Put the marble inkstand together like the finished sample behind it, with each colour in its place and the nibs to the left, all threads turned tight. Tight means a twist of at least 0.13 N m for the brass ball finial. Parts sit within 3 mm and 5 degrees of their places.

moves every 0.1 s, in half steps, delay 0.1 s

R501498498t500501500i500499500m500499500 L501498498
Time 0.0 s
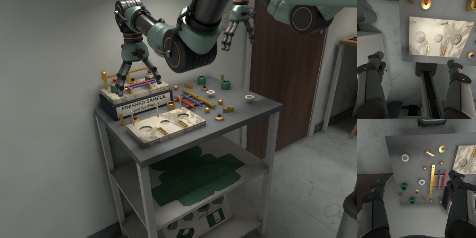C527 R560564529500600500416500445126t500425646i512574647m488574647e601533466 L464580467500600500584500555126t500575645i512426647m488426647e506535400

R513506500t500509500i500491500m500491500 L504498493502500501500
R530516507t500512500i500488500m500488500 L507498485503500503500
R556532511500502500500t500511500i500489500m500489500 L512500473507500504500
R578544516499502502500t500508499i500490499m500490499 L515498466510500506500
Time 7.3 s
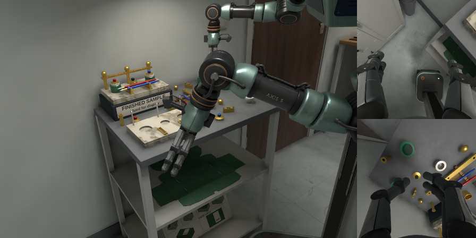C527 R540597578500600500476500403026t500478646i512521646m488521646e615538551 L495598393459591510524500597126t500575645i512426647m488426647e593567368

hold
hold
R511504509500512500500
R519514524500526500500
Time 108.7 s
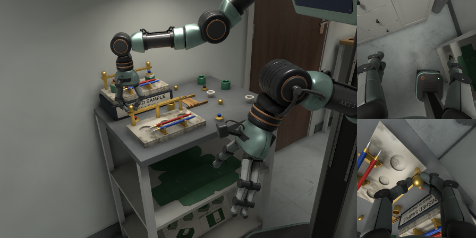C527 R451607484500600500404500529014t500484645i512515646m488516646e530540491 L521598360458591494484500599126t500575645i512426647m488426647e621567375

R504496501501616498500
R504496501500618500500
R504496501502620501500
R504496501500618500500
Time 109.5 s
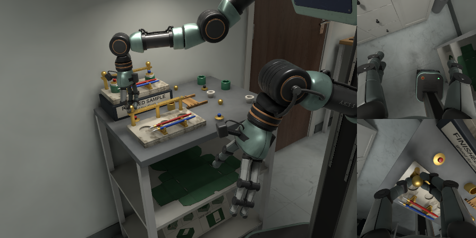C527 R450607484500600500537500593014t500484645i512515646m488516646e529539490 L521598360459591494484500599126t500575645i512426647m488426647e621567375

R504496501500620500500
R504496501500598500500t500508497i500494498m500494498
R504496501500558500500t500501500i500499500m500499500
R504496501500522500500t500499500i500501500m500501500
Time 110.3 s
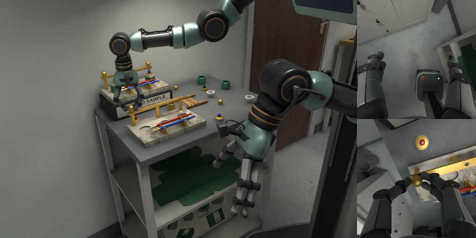C527 R450607484500600500595500530019t500481646i512516646m488517646e529538491 L521598360458591494484500599126t500575645i512426647m488426647e621567375

Rt500497500
R503498500500498500500i500502500
R504498498500462500500m500501500
R504498498500418500500
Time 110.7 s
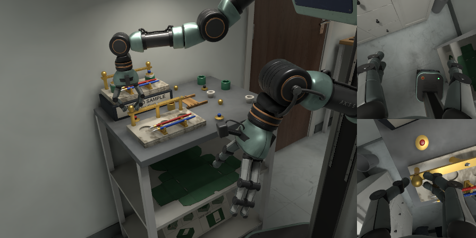C527 R450607484500600500595500531028t500477645i512522646m488522646e529538491 L521598360458591494484500599126t500575645i512426647m488426647e621567375

R504498498500390500500
R504498498500382500500
R504496498500382500500
R506496500500380500500
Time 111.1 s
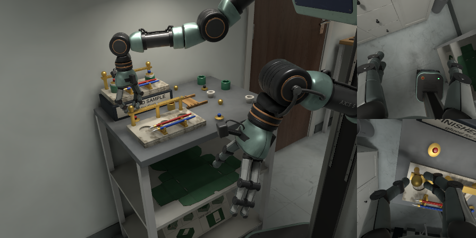C527 R450607484500600500556500583029t500477646i512522646m488522646e529538490 L521598360458591494484500599126t500575645i512426647m488426647e621567375

R506498500500380500500
R506498500498382499500
R504498501498382499500
R503496503500380500500
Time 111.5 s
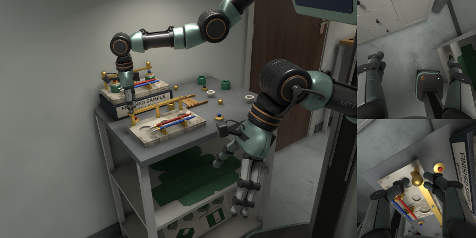C527 R451607484500600500476500597029t500477646i512522646m488522646e530539490 L521598360458591494484500599126t500575645i512426647m488426647e621567375

R506498502500382500500
R504498501500380500500
R503498503500380500500
R503496503500380500500
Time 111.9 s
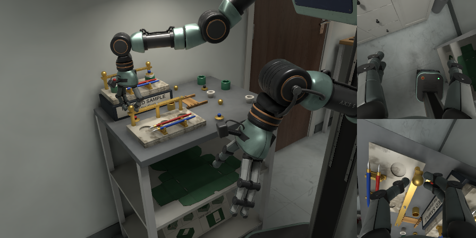C527 R451607484500600501412500548029t500477646i512522646m488522646e530540491 L521598360458591494484500599126t500575645i512426647m488426647e621567375

R503496503500380500500
R502498501498382499500
R500498503498380499500
R500496503500380500500
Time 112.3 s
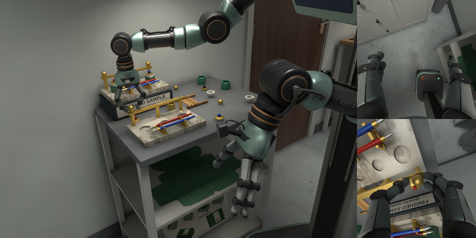C527 R451607485500600500406500466029t500477646i512522646m488522646e530540491 L521598360458591494484500599126t500575645i512426647m488426647e621567375

R502496501500380500500
R503498500500382500500
R500498500500380500500
R500498500500382500500
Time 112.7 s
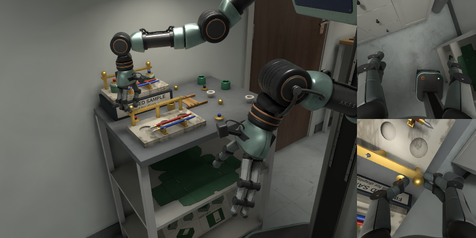C527 R451607485500600500462500408029t500477646i512522646m488522646e530539491 L521598360458591494484500599126t500575645i512426647m488426647e621567375

R500496500500380500500
R501498498500380500500t500503500i500498500m500498500
R501498498500380500500t500505500i500495500m500495500
R501498498500380500500t500505500
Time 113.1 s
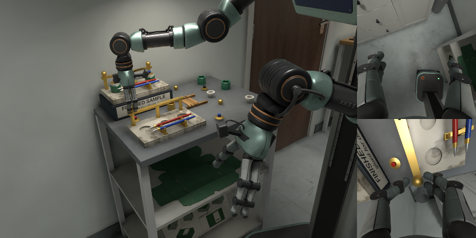C527 R450607485500600500533500405029t500477646i512522646m488522646e529539491 L521598360458591494484500599126t500575645i512426647m488426647e621567375

R501496498500380500500t500505500i500495500m500495500
R503498497498386499500t500505500i500495500m500495500
R504498498498422499500t500503500i500495500m500495500
R503498500500470500500t500500499i500495500m500501500
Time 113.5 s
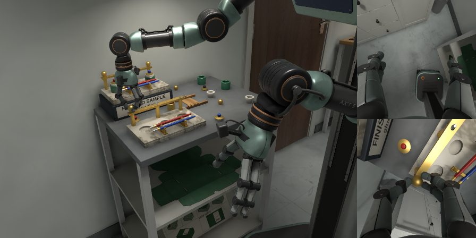C527 R450607484500600500595500470018t500482646i512517646m488517647e529538491 L521598360458591494484500599126t500575645i512426647m488426647e621567375

R504498501502534501500t500506498i500497499m500497499
R503498503502584501500t500513495i500493497m500493497
R503498503500610500500t500515494i500492496m500490496
R503498503499614502500t500513495i500493497m500492497
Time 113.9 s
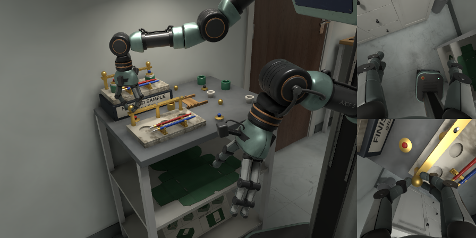C527 R450607484500600500591500458016t500483646i512515647m488516647e529538491 L521598360458591494484500599126t500575645i512426647m488426647e621567375

R506496502499618502500i500492497m500491497
R506496502500618500500t500513495i500491497m500490497
R504496501500620500500i500490496m500489496
R506496500500618500500t500515494i500489496m500488496
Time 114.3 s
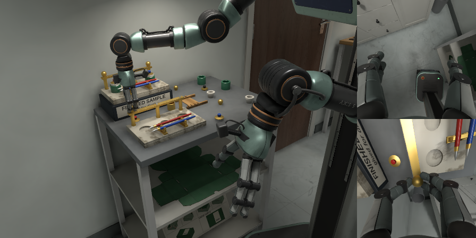C527 R450607485500600500541500409014t500484645i512515646m488516646e530539491 L521598360458591494484500599126t500575645i512426647m488426647e621567375

R506496500500616500500t500516493i500488495m500487495
R506496500500618500500
R506496500500618500500
R506496500500618500500
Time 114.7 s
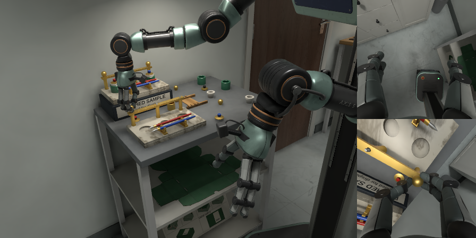C527 R451607485500600500452500412014t500485645i512515646m488516646e530540491 L521598360458591494484500599126t500575645i512426647m488426647e621567375

R506496500500620500500
R503496500500618500500
R503496500500616500500
R503496500500618500500
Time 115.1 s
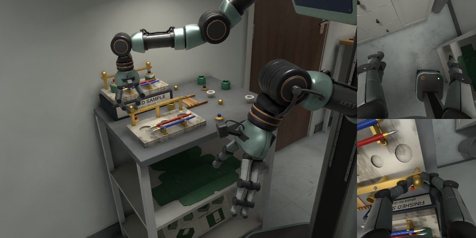C527 R451607484500600500403500476014t500485645i512515646m488516646e530540491 L521598360459591494484500599126t500575645i512426647m488426647e621567375

R503496500500618500500
R503496500500620500500
R503496500500618500500
R503496500500616500500
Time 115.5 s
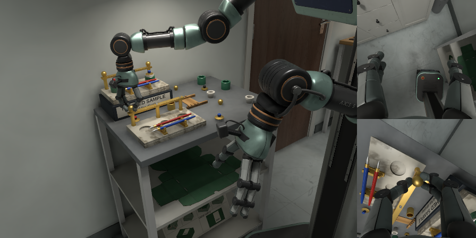C527 R451607484500600500417500555014t500485645i512515646m488516646e530540491 L521598360459591494484500599126t500575645i512426647m488426647e621567375

R503496500500618500500
R504496501500618500500
R503496503500620500500
R503496503501618498500
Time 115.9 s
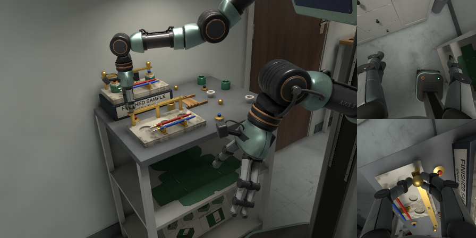C527 R450607484500600500484500599014t500485645i512515646m488516646e530539490 L521598360459591494484500599126t500575645i512426647m488426647e621567375

R503496503501618498500
R503496503500618500500
R503496503502618501500
R503496503502618501500t500513495i500490496m500489496
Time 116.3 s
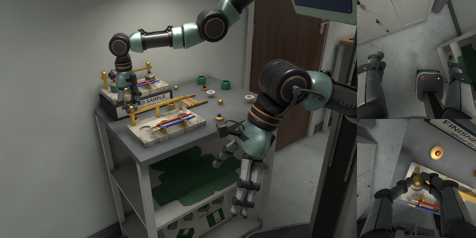C527 R450607484500600500561500579014t500484645i512515646m488515646e529538490 L521598360459591494484500599126t500575645i512426647m488426647e621567375

R504496501500582500500t500506498i500496499m500496499
R504496501500542500500t500499500i500501500m500501500
Rt500498500i500502500m500502500
R504498501500502500500t500498500i500503500m500503500
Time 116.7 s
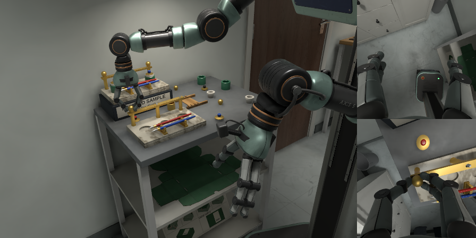C527 R450607484500600500594500533015t500484646i512515646m488516646e529538491 L521598360458591494484500599126t500575645i512426647m488426647e621567375

Rt500497500i500504500m500504500
R503498500t500495499i500505500m500505500
Rt500495499
Rt500497500i500503500
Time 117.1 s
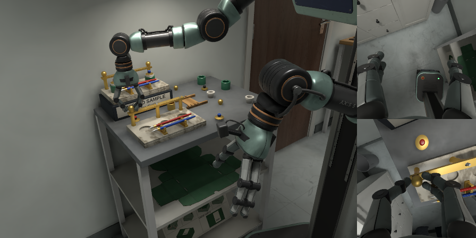C527 R450607484500600500595500531023t500479646i512519646m488520647e529538491 L521598360458591494484500599126t500575645i512426647m488426647e621567375

R503498500500486500500
R504496498500444500500
R504496498500404500500i500501500
R504498498500386500500
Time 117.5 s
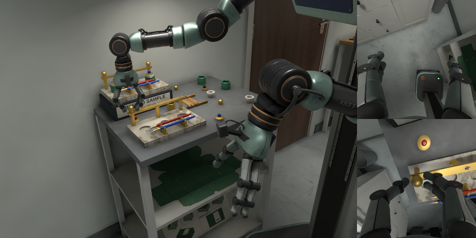C527 R450607484500600500593500538029t500476646i512522646m488522647e529538490 L521598360458591494484500599126t500575645i512426647m488426647e621567375

R506498500500380500500
R506498500500380500500
R506498500500382500500
R504498501498380499500
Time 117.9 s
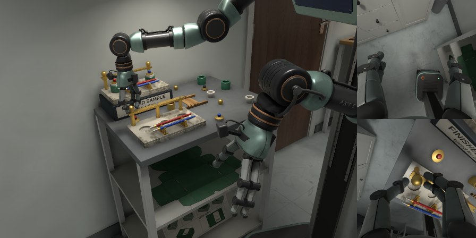C527 R450607484500600500529499596029t500476646i512523646m488522647e529539490 L521598360458591494484500599126t500575645i512426647m488426647e621567375

R504496501498380499500
R504496501499382502500
R504498501499382502500
R504498501500380500500
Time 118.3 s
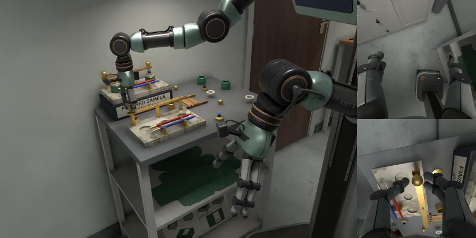C527 R451607484500600500449500586029t500476646i512523646m488522647e530539490 L521598360458591494484500599126t500575645i512426647m488426647e621567375

R503496503500382500500
R503498503500382500500
R503498503500380500500
R503498503500378500500
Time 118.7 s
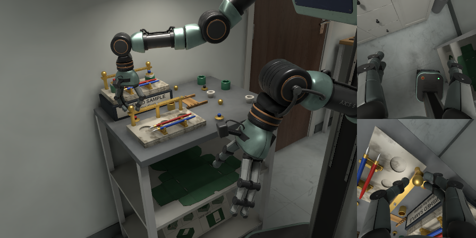C527 R451607484500600500405500530029t500476646i512523646m488522647e530540491 L521598360458591494484500599126t500575645i512426647m488426647e621567375

R503496503500380500500
R500496503500380500500
R500498503500384500500
R502498501500382500500
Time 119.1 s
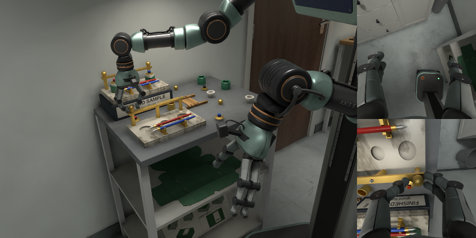C527 R451607485500600500414500449029t500476646i512523646m488522647e530540491 L521598360458591494484500599126t500575645i512426647m488426647e621567375

R500498500500380500500
R500496500500380500500
R500496500500382500500
R501498498500380500500
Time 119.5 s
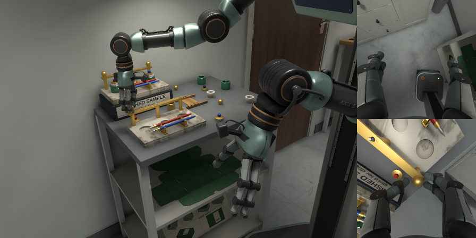C527 R450607485500600500490500401029t500476646i512523646m488522647e530539491 L521598360458591494484500599126t500575645i512426647m488426647e621567375

R501498498500382500500t500505500i500495500m500495500
R501498498500382500500
R501498498500380500500t500505500m500495500
R501498498500378500500t500505500i500495500m500495500
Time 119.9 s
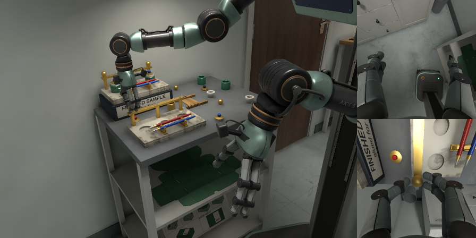C527 R450607485500600500566500425023t500479646i512520646m488519647e529539491 L521598360458591494484500599126t500575645i512426647m488426647e621567375

R503498497500396500500t500505500i500495500m500495500
R504498498500442500500t500501500m500499500
R504498501500494500500t500502499i500499500m500499500
R503498503500554500500t500509497i500495498m500495498
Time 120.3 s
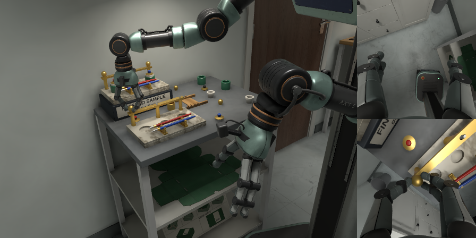C527 R450607484500600500599500483017t500482646i512516647m488516647e529538490 L521598360458591494484500599126t500575645i512426647m488426647e621567375

R503498503500596500500t500514495i500492497m500491497
R505496504500616500500t500513495
R506496502500616500500i500491497m500491497
R506496502500616500500t500513494i500490496m500490496
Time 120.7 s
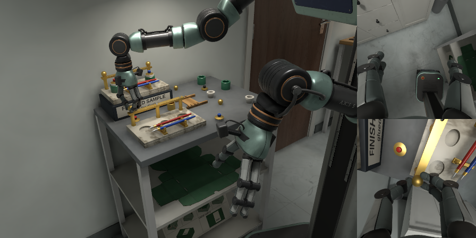C527 R450607484500600500575500434015t500484646i512515647m488515647e529538491 L521598360459591494484500599126t500575645i512426647m488426647e621567375

R506496502502616501500t500514494m500489496
R507496501502618501500t500515494i500489496
R507496501500616500500t500516493i500488495m500487495
R507496501500620500500
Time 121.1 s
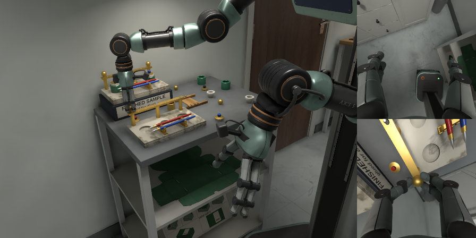C527 R450607485500600500504500400014t500484645i512515646m488515646e530539491 L521598360458591494484500599126t500575645i512426647m488426647e621567375

R506496500500618500500
R506496500500620500500
R506496500500620500500m500488496
R506496500500616500500t500515494i500488496
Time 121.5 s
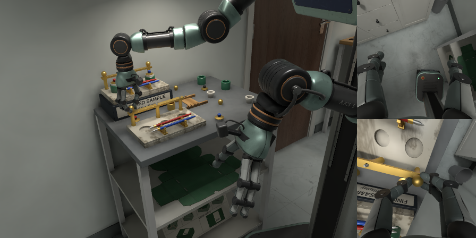C527 R451607485500600500429500430014t500485645i512515646m488515646e530540491 L521598360458591494484500599126t500575645i512426647m488426647e621567375

R504496498502616501500t500516493i500487495m500487495
R504496498502618501500
R504496498500618500500t500515493m500488495
R503496500500618500500t500511496i500490497m500491497
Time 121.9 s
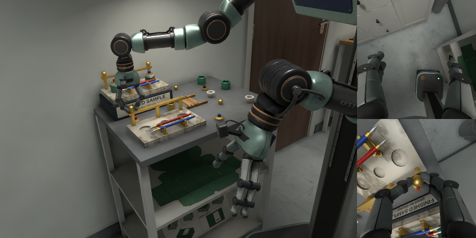C527 R451607484500600501400500505013t500485645i512515646m488515646e530540491 L521598360459591494484500599126t500575645i512426647m488426647e621567375

R503496500500618500500t500513495i500489496m500490496
R503496500500620500500t500515494i500488496m500488496
R503496500500618500500t500516493i500487495m500488495
R503496500500616500500
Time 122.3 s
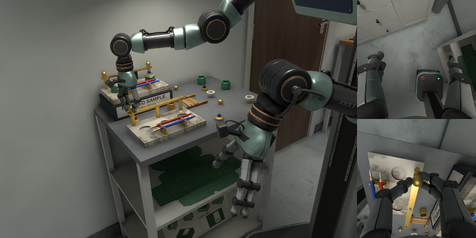C527 R451607484500600500436500577014t500484645i512515646m488515646e530540490 L521598360459591494484500599126t500575645i512426647m488426647e621567375

R502496501500618500500
R502496501500620500500
R502496501500618500500
R503496503502616501500
